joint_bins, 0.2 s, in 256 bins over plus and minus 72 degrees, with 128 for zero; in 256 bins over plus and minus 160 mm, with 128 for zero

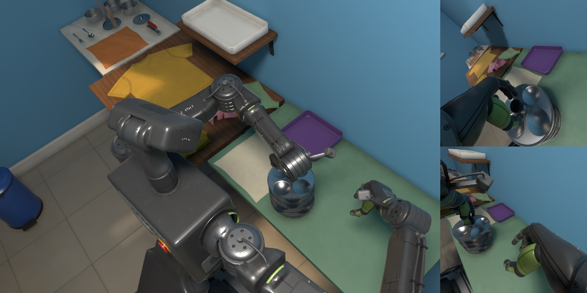R joints 87 90 -89 114 121 -52 -2, 383 -292 226, -22 45 -86, 90 43 0, 23, tips 15 20 124, 15 74 126, 6 43 74, -10 40 66, -21 39 59. L joints 96 -11 -98 92 83 -116 160, 371 -67 185, 1 1 -100, -51 -86 -2, 42, tips 15 -19 124, 24 -75 125, 6 -75 125, -10 -40 66, -21 -39 59. Torso joints 441. Base. Camera -121 -529 1182, 33 55 -77, 72 -67 -18

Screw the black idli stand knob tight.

128 128 128 128 128 128 128 61 128 128 128 128 128 128 128 128 128 128 128 128 128 128 128 128 127 128 127 128 128 128 50 128 118 128 128 137 128 128 138 128 128 128 128 128 128 128 128 128 128 128
